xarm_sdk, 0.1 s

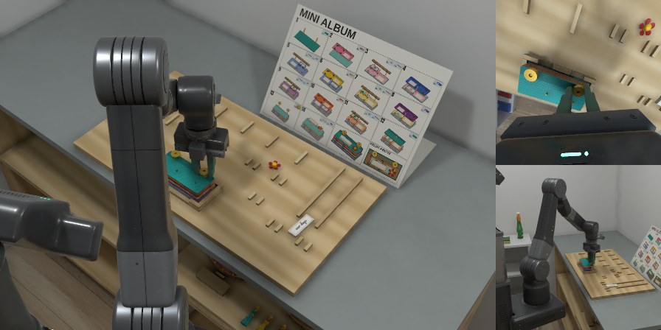R 488 90 82, 0 -1 -100, 13 -99 1, 22. Camera -380 -340 1145, 63 24 -74, 35 -94 0
arm.set_servo_cartesian([488.2, 90.0, 81.6, 179.7, 0.2, 7.3])
arm.set_gripper_position(170)

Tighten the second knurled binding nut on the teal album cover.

arm.set_servo_cartesian([487.9, 90.0, 81.0, 179.8, -0.2, 7.4])
arm.set_gripper_position(130)
